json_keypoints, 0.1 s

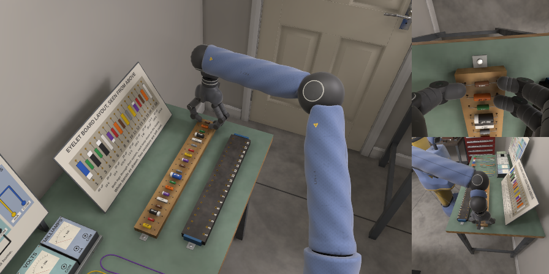R 668 -784 877, -1 21 -98, -100 9 3, 42, tips 0 -32 159, 15 34 160, -15 30 159. Base. Camera 232 147 1945, 28 -60 -75, -91 -42 0
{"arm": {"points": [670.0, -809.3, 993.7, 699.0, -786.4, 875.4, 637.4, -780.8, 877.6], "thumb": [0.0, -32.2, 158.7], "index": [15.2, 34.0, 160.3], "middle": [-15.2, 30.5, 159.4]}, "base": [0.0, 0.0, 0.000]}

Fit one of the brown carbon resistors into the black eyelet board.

{"arm": {"points": [670.6, -809.6, 996.7, 692.3, -785.9, 878.7, 645.5, -781.8, 880.3], "thumb": [0.0, -28.7, 157.6], "index": [15.2, 29.9, 159.0], "middle": [-15.2, 30.4, 159.7]}, "base": [-0.1, 0.2, 0.000]}
